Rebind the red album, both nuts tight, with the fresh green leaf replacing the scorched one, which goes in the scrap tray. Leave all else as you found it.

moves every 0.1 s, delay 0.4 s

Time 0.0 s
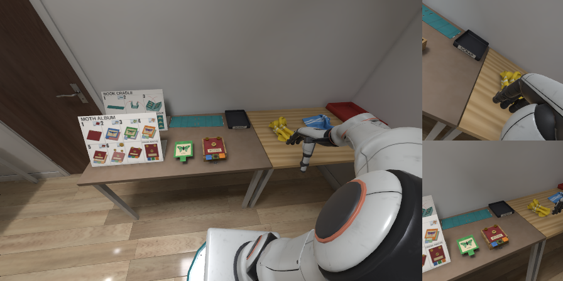C545 R599628356500600500506500600136t521485675i530648677m506649678r482650673l460647646e535531252

hold
Ri499500500m500498500
Ri497500500m500473498r500485502l500497502
Ri494500500m501437479r501441491l502469509
Ri493500499m502423446r502417458l509424494
Rm503446439r503430425l510414454
Rm502478457r502469435l506446436
Rm501496484l501487452
R500500500m500499491r501500492l499502479
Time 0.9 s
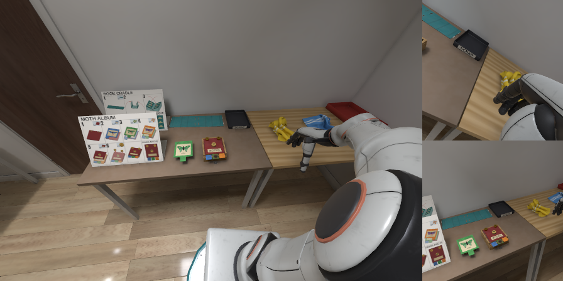C545 R599628356500600500506500600118t521484675i525648677m506599666r483607670l462626654e535531252

Ri500501500r501500497l501502491
R496499501500502500500t500506501i500496500
R489498502500506500500t500511501i500490500
R482497503500511500500t500513501i500488500
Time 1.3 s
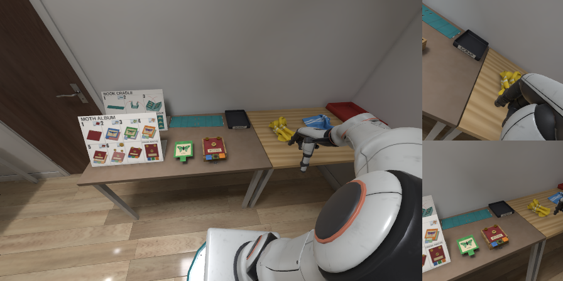C545 R599628356500600500506500600097t521484675i522643678m509562611r485557596l469555591e535531252

R477497504500514500500t500513500i500489500
R475496506500515500500t500512500i500488500
R475496506500515500500t500512500i500488500
R476497505501515500500t500513500i500489500
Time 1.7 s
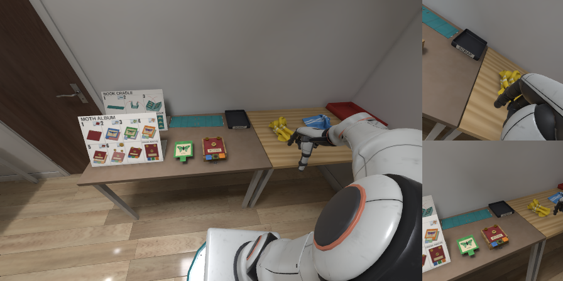C545 R596628357499600499512501599084t522493676i522635678m508562606r486557594l470556584e532531249

R476497505501515500500t500512500i500488494
R477497505500514500500t500510499i499488488
R476496506500514500500t500509494i501488481
R475496506500515500500t500510486i501493487
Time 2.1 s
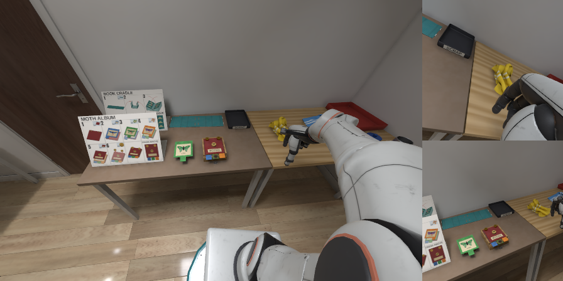C545 R585626359499600499535501594061t522509677i522620678m508562606r486557594l470556584e530533240

R474497506500516501500t501508484i502497491
R473497507500517501500t500503491i501499497
R472497508500518500500t501505491i500499498
R472496507499518500500t500504499i500498500m500500499r500500499
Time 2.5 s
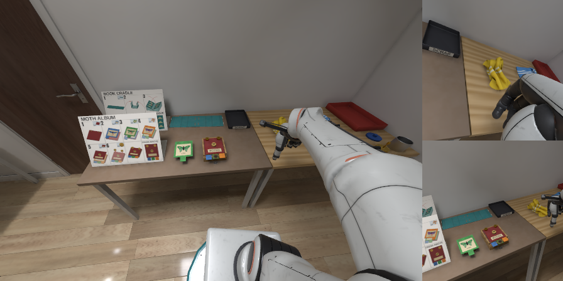C545 R575625361500600500554500584038t522523673i522603662m508562606r486557594l470556584e533534235

R472497507499517501500t500499500i500499500r499500500
R471498507499517501500t500501499
R471498506499517501500t500500498i500501500r500500501
R472498506499518501500t501502496
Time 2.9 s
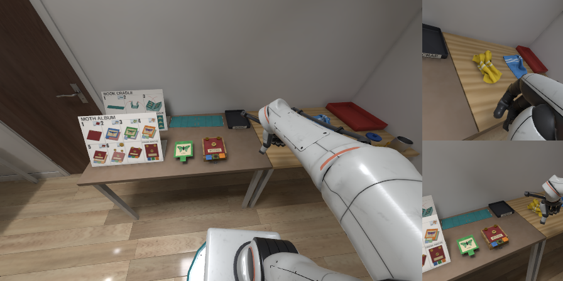C545 R563623364501600501575499567029t523531658i523601656m508562606r486557594l470556584e539532239

R472498506499518502500
R471498507499518502500
R472498506498517501500
R472498506498517502500
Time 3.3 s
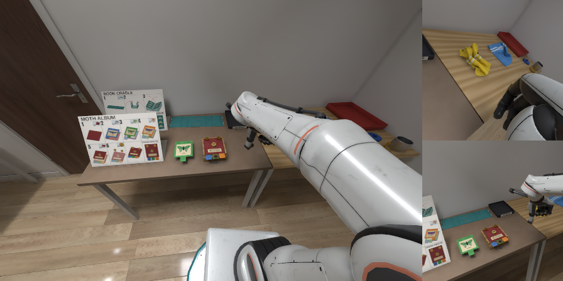C545 R551622367501600501589498545028t523532657i523600657m508562605r486557594l470556584e540531251

R472498506499518502500
R472498506499518502500
R472498506498517501500
R472498505498517501500
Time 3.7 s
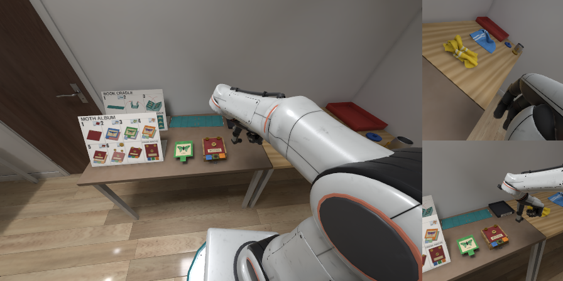C545 R538620370501600501598499519027t523533655i523601657m508562605r486557594l470556584e537531265

R472499505499518502500
R473498506499518502500
R473498506499518502500
R475498505499516502500
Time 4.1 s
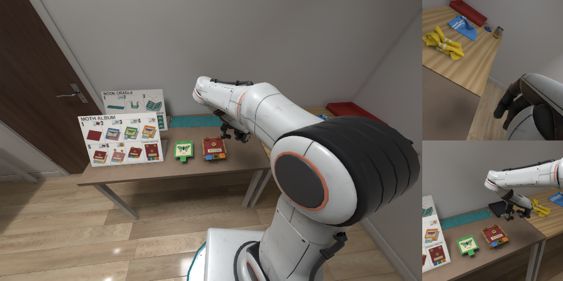C545 R526619373501600501600499492027t523533655i523601657m508562605r486557594l470556584e530534279

R479498504499513502500
R486499503499509502500
R492500501499505502500
hold
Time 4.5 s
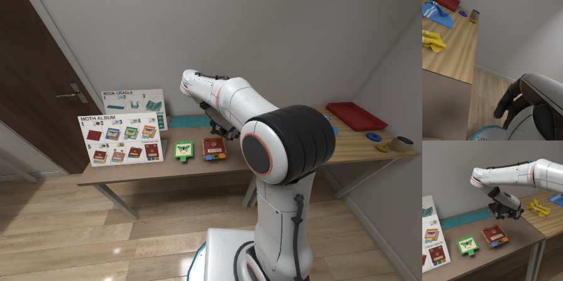C545 R514617376501600501594499465027t523533655i523601657m508562605r486557594l470556584e523539291

R500500499500501501500
hold
hold
hold
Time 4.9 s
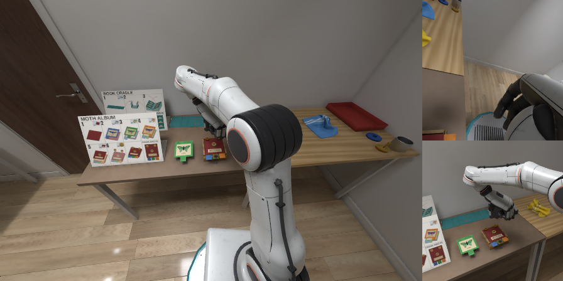C545 R508617377501600500589500454027t523533655i523601657m508562605r486557594l470556584e521542295

hold
R502498498
R503498498
hold
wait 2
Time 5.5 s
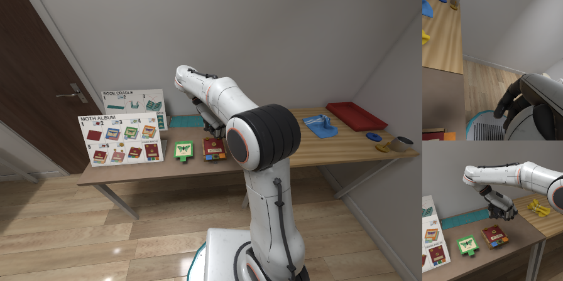C545 R508617377500600500589500454027t523533655i523601657m508562605r486557594l470556584e521542295

B505499500
B515496500
B529493500
R502500501 B541490500
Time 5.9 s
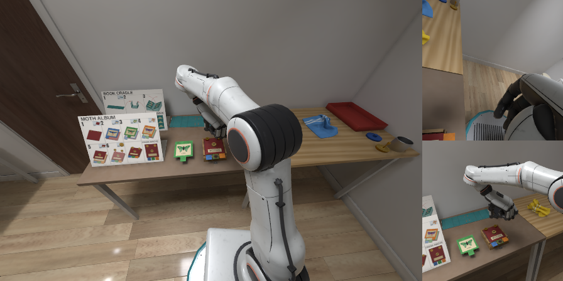C545 R508617377500600500589500454027t523533655i523601657m508562605r486557594l470556584e521542295

B551488501
B556487501
B558487501
B557487500
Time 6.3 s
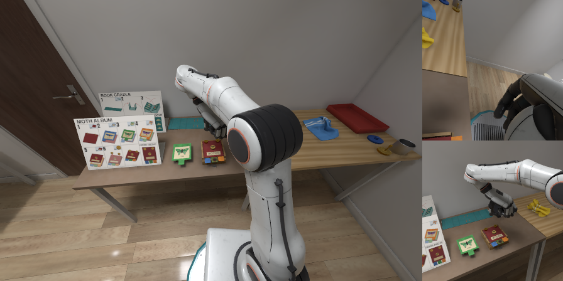C544 R508617377500600501589500454027t523533655i523601657m508562605r486557594l470556584e521541295

B552488500
B544490500
B531493500
B518496500
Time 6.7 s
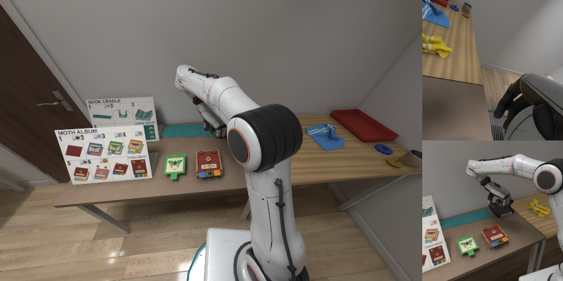C545 R508617377500600500589500454027t523533655i523601657m508562605r486557594l470556584e521541295

hold
hold
hold
hold
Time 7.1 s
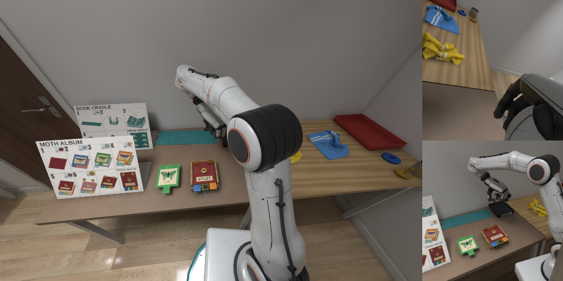C545 R508617376500600500589500454027t524533655i523601657m508562605r486557594l470556584e521541294

hold
R501502499
R501508498e500509500
R501515498e500518500
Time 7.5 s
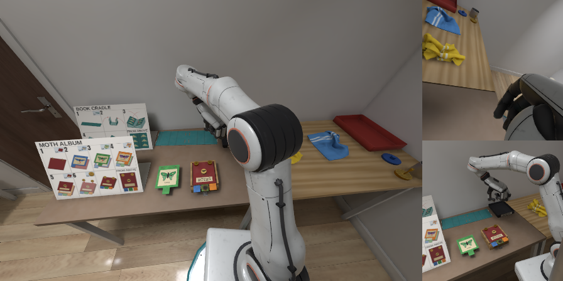C545 R508617377500600500589500454027t524533655i523601657m508562605r486557594l470556584e521541295

R501521499e500522500
R501525499e500521501
R501524499e500521501
R501522499e500521500
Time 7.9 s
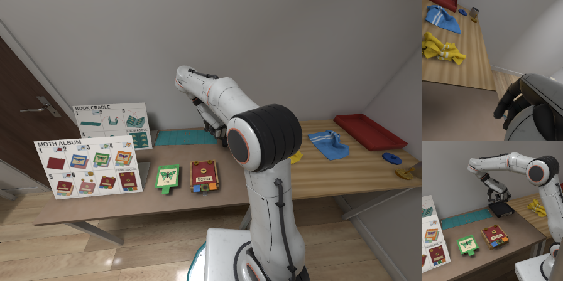C545 R508617377500600500589500454027t524533655i523601657m508562605r486557594l470556584e521541295

R501519499e500521500
R501520499e500521500
R501518499e500520500
R501519499e500520500
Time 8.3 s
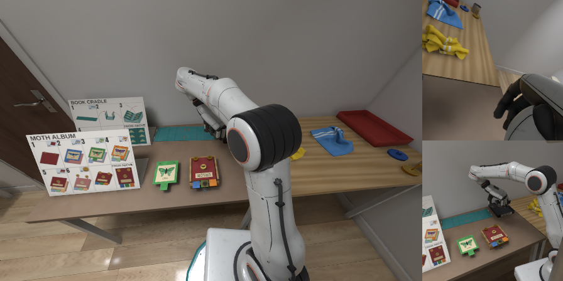C545 R508619377500600500589500454027t524533655i523601657m508562605r486557594l470556584e521542295

R501518499e500520500
R501517499e500520500
R501513499e500520499
R501507499e500513499
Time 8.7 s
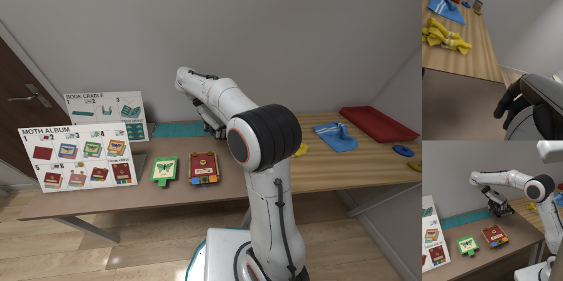C545 R508619377500600500589500454027t524533655i523601657m508562605r486557594l470556584e521542295

hold
hold
hold
hold
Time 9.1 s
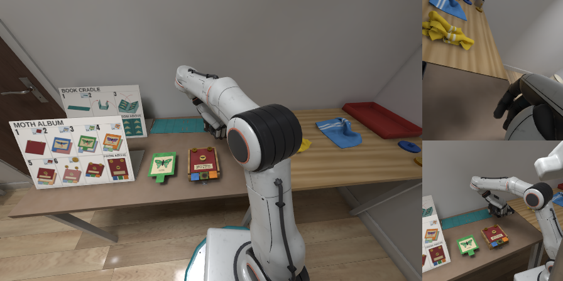C545 R508617377500600500589500454027t524533655i523601657m508562605r486557594l470556584e521541295

R490500494
R477500489
R464499484
R457499482
R457500482
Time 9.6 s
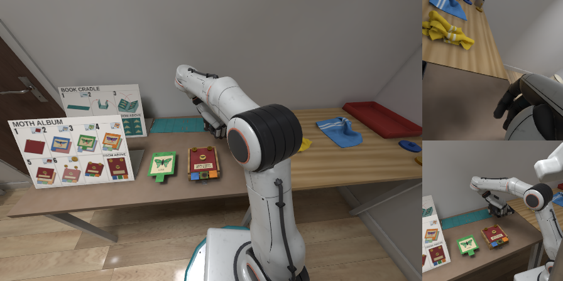C545 R507617377500600500589500454027t524533655i523601657m508562605r486557594l470556584e520542295

R461500483
R473500487
R484500492
R494499496
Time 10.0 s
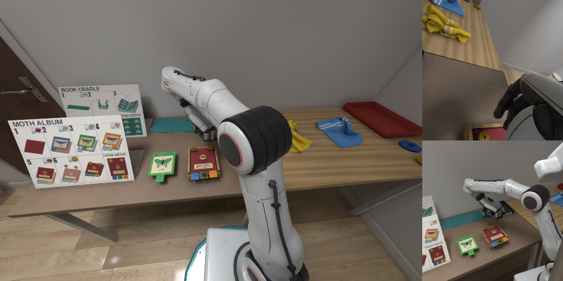C545 R491617370501600500589500454027t524533655i523601657m508562605r486557594l470556584e514543294

R499499499
hold
hold
hold
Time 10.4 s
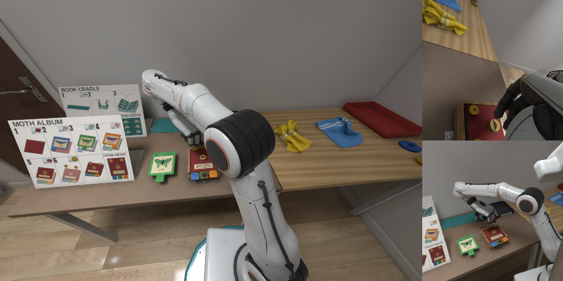C545 R480617365501600500589499454027t524533655i523601657m508562605r486557594l470556584e511544294

hold
R499509499t500505500i500495500
R498520498
R497528498t500502500i500499500
R497527499t501506498i501496498m500500498r500501498l500500499
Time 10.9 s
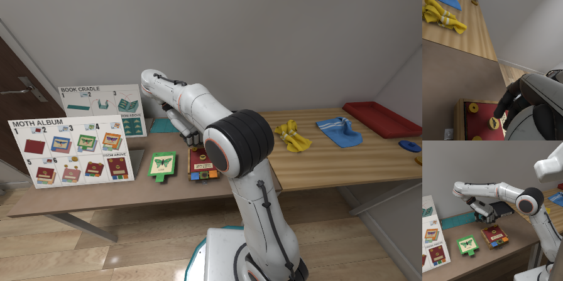C545 R480617366500600500589500454027t524533655i523601657m508562605r486557594l470556584e511544294

R498522499t500501500i500498500m500500501r500501500l500499500
R499516499t500501499i500496499m501500500r500500499
R500512499t500506499i501492498m500500497r500500497l501501497
R500509499t500499500i500501500m500500501r500500501l501500500
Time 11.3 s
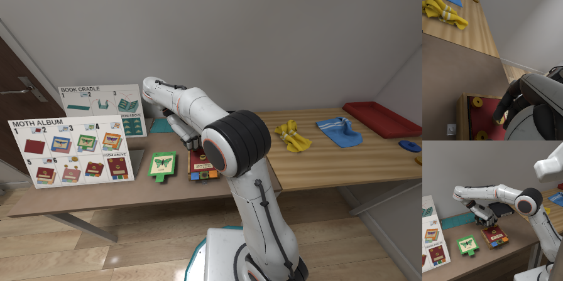C545 R479627365501600500589499454021t524537655i524597657m509562605r486557594l470556584e509546296

Rt500498501i499503501
R501500499i499505502r500500502
Ri499504502l500500501
hold
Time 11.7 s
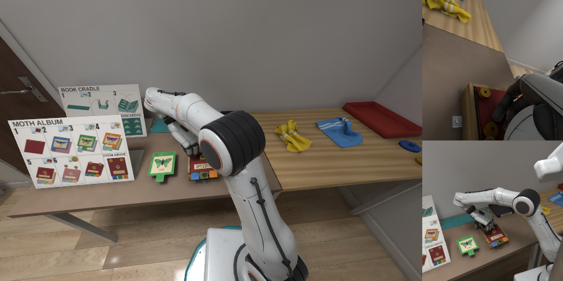C545 R478634365501600500589500454013t524542653i525590655m509562603r486557592l470556582e508547297

Rt501502500i500500502
R502500498t501506499i500498500m500500499r500500499l500500499
R502499498t501510498i501494499m500500496r500500496l501501497
Rt501514496i501490497m500499495l501501496
Ri501491496m500500495r500500496l501501496
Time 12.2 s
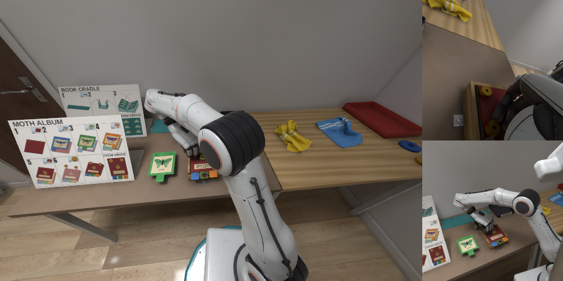C545 R478634365500600500589500454017t524539654i525593655m509561606r486557594l470555585e508547297

Rt501511496i501492497m500500495r500500496l501501496
Rt501511496i501491497m500500495r500500496
Rm500500496r499501496l500501497
R501499499m500500496r499501496l500500497
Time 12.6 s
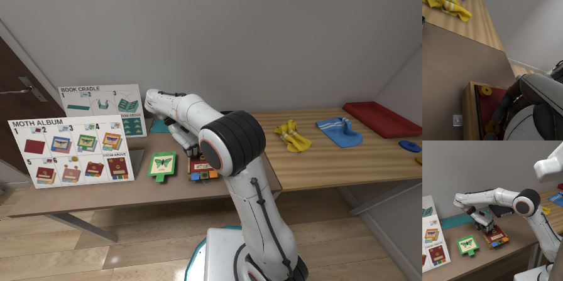C545 R478634365500600500589500454007t524546653i525588654m509561600r486557590l470556581e508546296

Rm500500496r500501496l500501497
Ri502491496m500501496r500501496l500501497
hold
Rm500502498r499502498l500501498
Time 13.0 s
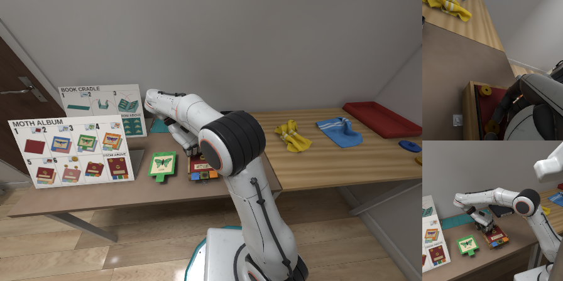C545 R478634365500600500589500454006t524547654i525588655m509561595r486558585l470557576e508546296

hold
R502499499t501510496i501492497m500502498r499502498
R503498499500493500500t501509496m500501499
R504498499500473500500i501493497
R503498499500454500500r500501499
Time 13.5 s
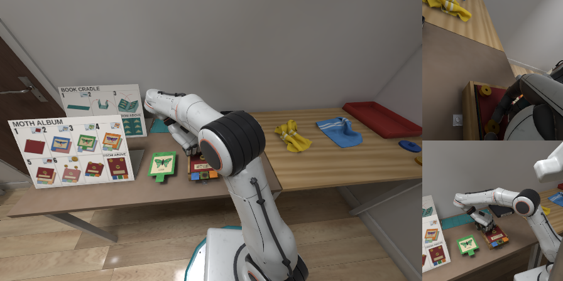C545 R478634365500600500589500454007t524547654i526588655m509563590r486560580l469559573e508546296

R503498500501446500500
R503498500501444500500t501509497
R502498500501446500500i501494498
R502498500501448500500
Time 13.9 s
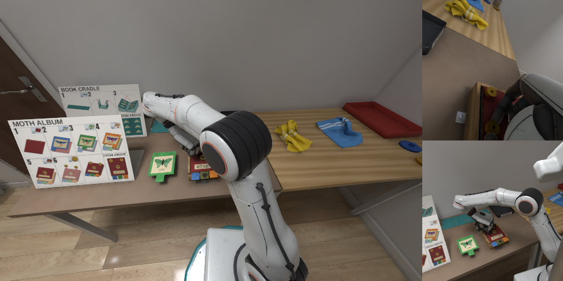C545 R479634365500600499599500489008t524546654i525587655m509564589r485560579l469559572e511542289

R501497500501449500500
R501498500501450500500
R501498500502455501500t501510497i501491497
R501498500502461501500
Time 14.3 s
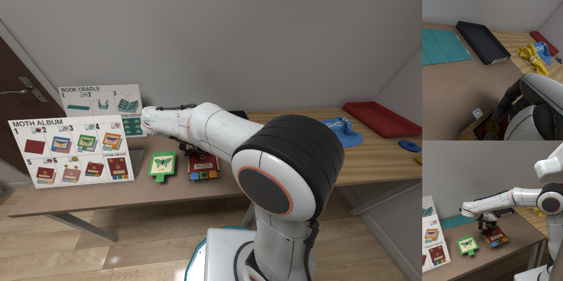C545 R479634365501600499576500566008t524547654i525588655m509564589r486561579l469559572e525533271

R501498500501464501500t501507497i501493497
R500498500501476501500t500502499i500497499
Rt500499500i500500499
R500499498501511501500t500498500i500501500
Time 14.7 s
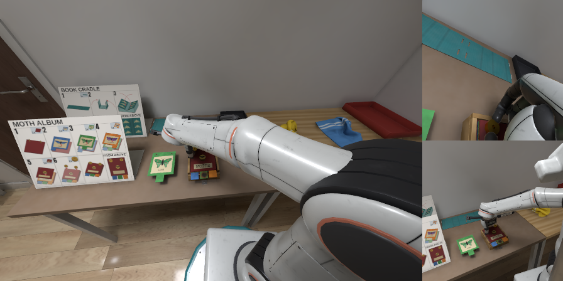C545 R479634366501600499517500598007t524547654i525589656m509564589r486561579l469559572e538531258

R500499498500528501500i500501499
R500499499500535501500t500498500
R500499499500541500500
R500500499500546499500
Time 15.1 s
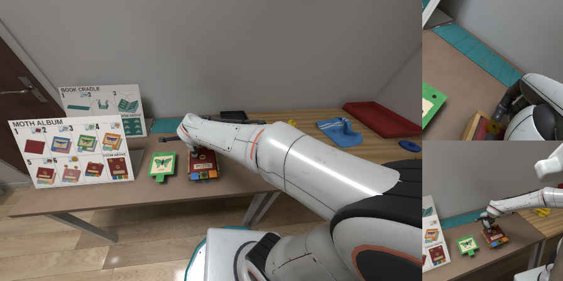C545 R479634366501600500503500600010t524546654i525590656m509564589r486561579l469559572e540531255

R499500499500550499500
R499500499499551499500i500499500
R499501499499553500500
R499501500499555500500t501501499r501500500l499500500
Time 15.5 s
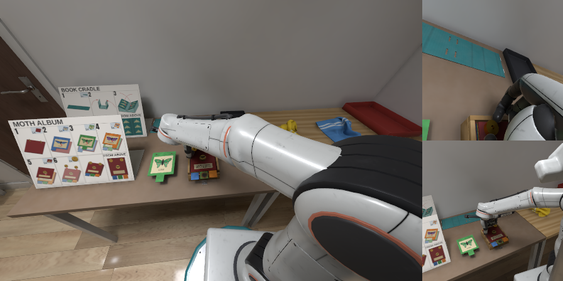C545 R479634365499600500560500580012t524544654i525591655m509564589r486561579l469559572e531532266

R499501500498555500500t501500500i500497501m500498517r501496515l501496512
R499501500498554500500t501501500i500501501m500498516r501496514l501496512
R500501500498544500500t500505499i500498499m500499510r499498509l502498508
R500501500498522500500t501509497i501495497m500500497r499501497l501501498
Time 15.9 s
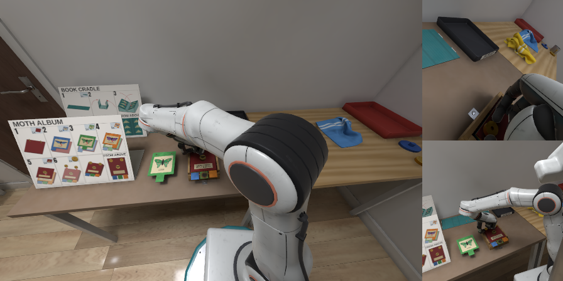C545 R479633365500600502599500512012t524543654i525590655m509564589r486561579l469559572e515538283

R501500499499494501500t501511496i501492496r499500496
R503500499500466500500i501494498m500500495r500500496l501501496
R503499499500450500500i501493498m500500496r500501496l501501497
R503498500500445500500m500500496r500501496l501501497
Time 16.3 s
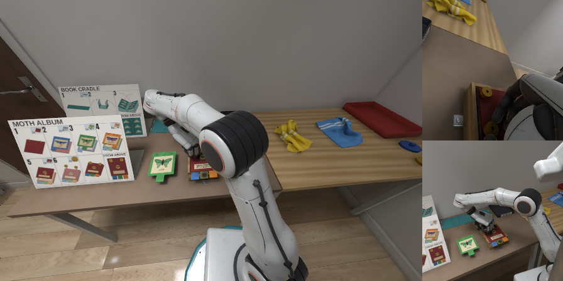C545 R478634365501600500589499454008t524545654i525588655m509562602r486557591l470556582e508546296

R503498500501446500500m500500496r500501496l500501497
R502498500501446500500t502509498m500500496r500501496l500501497
R501498501501447500500t502509497m500500496r500501496l500501497
R500498501501449500500
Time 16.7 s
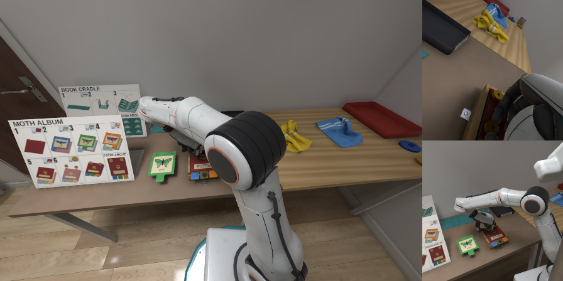C545 R479634365500600499599500517007t524546653i525587655m509562596r486558586l470557577e515538283

R500498501501452500500i501492497m500501497r499502498l500501498
R501499500501457501500
R500499500501462501500
R500499500501468501500t501505498i501494498m500501500r500501499
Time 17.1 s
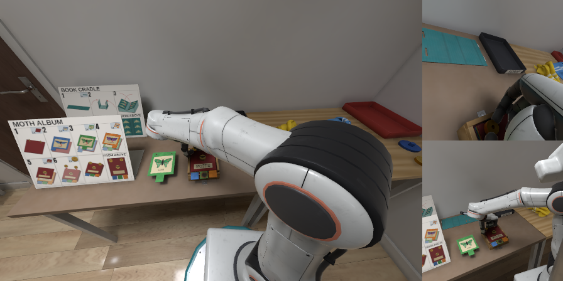C545 R479634365501600499556500583006t524547654i525588655m509562591r486559581l469558574e531532266

R500498499501481501500t500501500i500498500m500500501r500499500
R500499499501498501500t500499500i500500499
R499500498501517501500t500498500i500500499l500500501
R499500498500530501500t500497499i500501499
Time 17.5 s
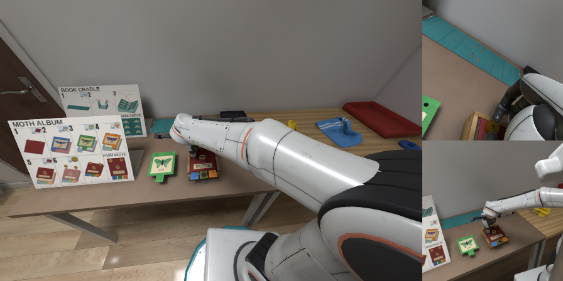C545 R479634366501600499501501600007t524548653i525589655m509563589r486560580l469559573e540531256

R500499498500537500500t501498500
R500500499500543499500
R500500499500548499500l501500500
R499500499499552500500
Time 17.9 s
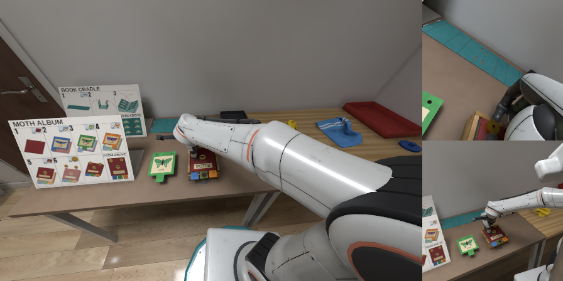C545 R479634366499600500519500598010t523545654i525590655m509563590r486559580l469559573e539531257

R499500499499552500500t500499500i500499500m500499501r500500501l501499501
R499501499499554499500
R499501499498555499500t501499501i500500502m500499513r500498512l501497510
R500502500498556500500i500497502m500500514r500498513l501497511
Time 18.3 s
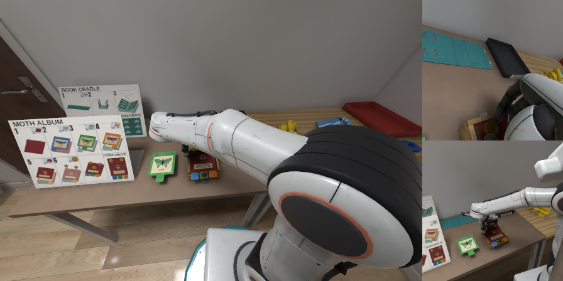C545 R479633365499600501578500563011t524544654i525591655m509563590r486559580l469559573e526533271

R500502500498554500500t501501501i500501501r500499510
R500501499499537500500t500505499i500498499m500501502r500500502l501500501
Rt501508497i501495497m500500496r500500496l501500496
R501500498499486500500t501511496i501492496
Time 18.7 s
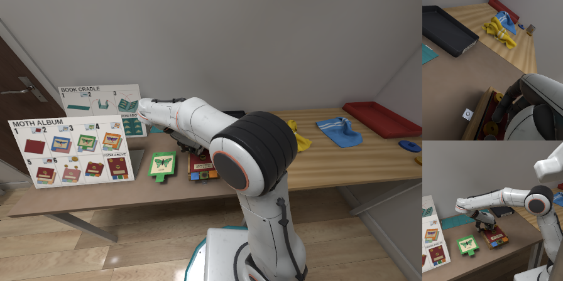C545 R479633365500600501599500486012t524542655i525590657m509561601r486557591l470556582e511542289

R502499499499461500500m500500495r500500496l501501496
R502498499500448500500t501510496i501493497m500500496r500500496l501501496
R502498499501444500500m500500496r500501496
R502497500501446500500t500509497m500500496r500501496l500501497
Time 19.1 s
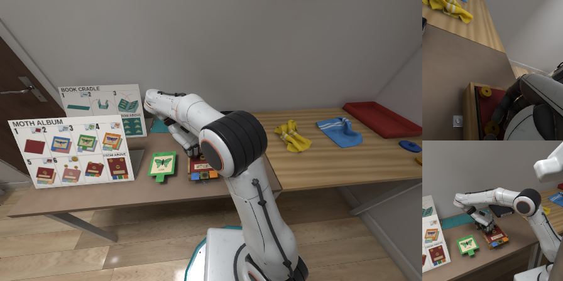C545 R478634365501600500593500464008t525545654i525587655m509562601r486557590l470556581e509545294

R502497500501447500500m500500496r500501496l500501497
R502498500501449500500m500500496r500501496l500501497
R501497500501450500500m500500496r499501496l500501497
R501497500501453500500
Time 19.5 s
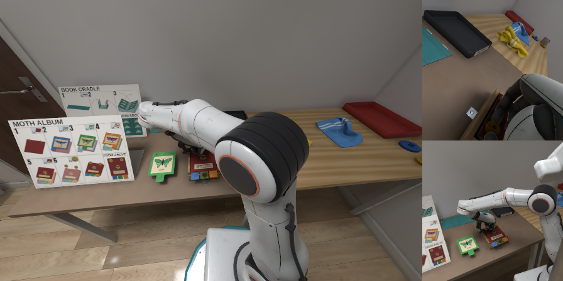C545 R479634365500600499590500543007t525546654i525588655m509562596r486557586l470557577e520535277

R501498500502459501500m500502498r499502498l500501498
R501498499501462502500
R501498499501472501500t501504499i501496499m500501500r500501500
R501497500502486501500t500499500i500499500m500498501r500499501l500499501
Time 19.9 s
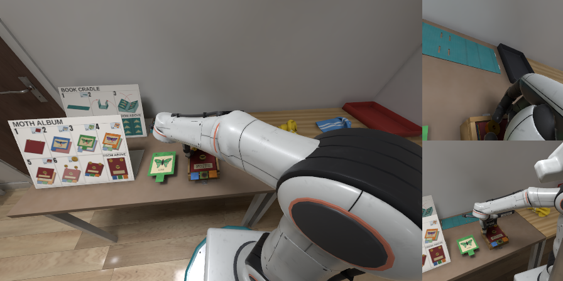C545 R479634366502600499537501593007t525547654i525588655m509562591r486558581l469558573e535531262

R501498500t500498500i500500499m500498501
Ri500501499
Rt500498499i500502499l501500500
Rt500498500i500501500
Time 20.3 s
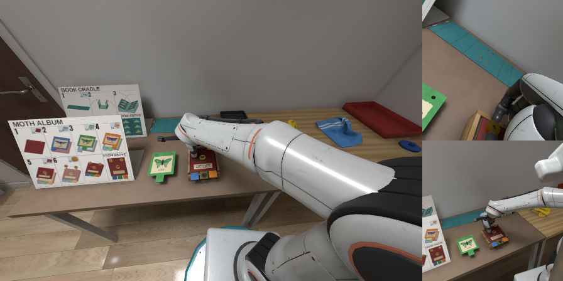C545 R479634366501600500496500600008t525546654i525589656m509563590r486559580l469559572e541531255

hold
Rt500498500m500500504r500499503l501499502
Rt500498500m500500509r500499506l501498505
Ri500501501m500500509r500499505l500499504
R500500500t500499501m499500509l501499507
Rr500501505l501499506
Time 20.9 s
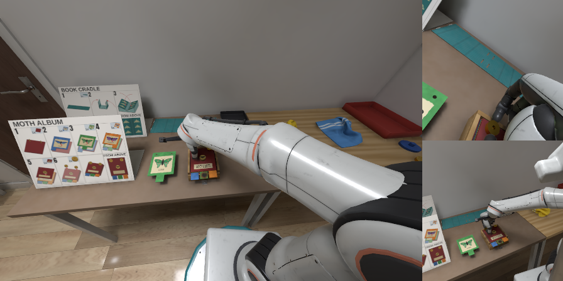C545 R479634366500600500496500600012t525543654i525591655m509562591r486558581l469558573e541531254

Rm500500504r500501505l501499506
R501499500r500501505
R501499500500502500500r500500503
R501500499499515500500r500499502
